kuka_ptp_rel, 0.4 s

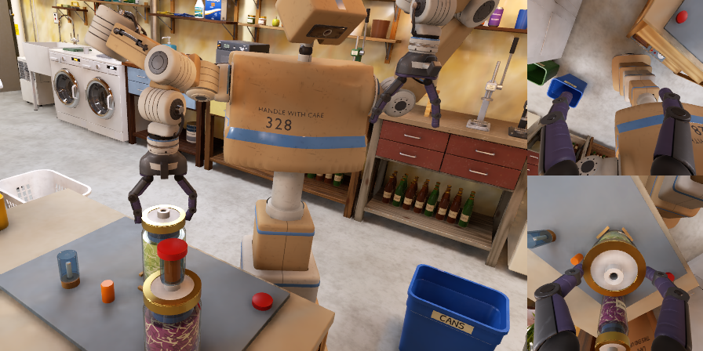R joints 125 41 -124 106 -73 21 48, 389 -325 1021, 0 0 -100, -21 98 0, 84, tips 0 -52 146, 0 49 147. L joints 161 23 -115 109 -77 62 -101, 282 201 1240, 0 0 -100, 0 -100 0, 126, tips 0 75 146, 0 -74 147. Torso joints 534. Base. Camera 1100 -199 1429, -92 10 -39, 7 99 9

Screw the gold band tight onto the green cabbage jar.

R: PTP_REL {A1 -1.28, A2 0.44, A3 1.38, A4 0.03, A5 -0.85, A6 -1.17, A7 46.58}
R: GRIP(69.1)
L: PTP_REL {A1 -0.08, A2 -0.01, A3 -0.02, A4 -0.01, A5 0.05, A6 -0.06, A7 0.02}
